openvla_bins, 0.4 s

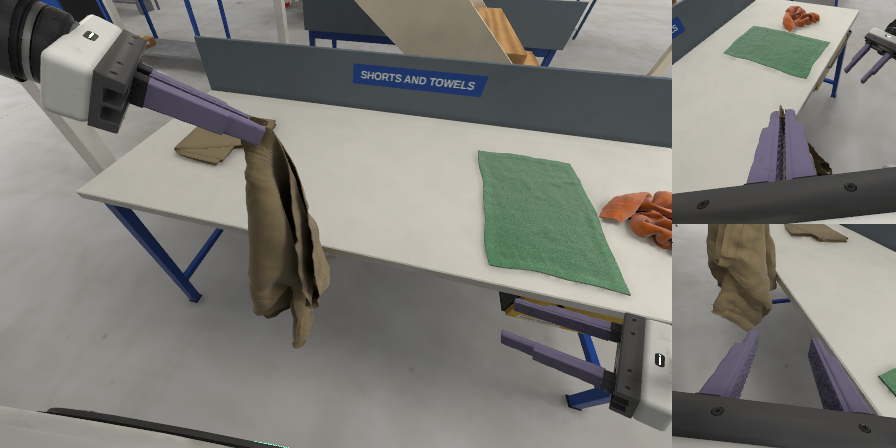R 300 164 453, -70 -16 69, 64 -57 52, 60. L -103 -115 334, 78 19 59, 32 70 -64, 4. Base. Head 9 49. Camera 1366, 0 -66 -75

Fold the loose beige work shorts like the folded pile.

117 126 127 137 114 128 120 152 117 98 132 144 133 0 128 128 128 128 128
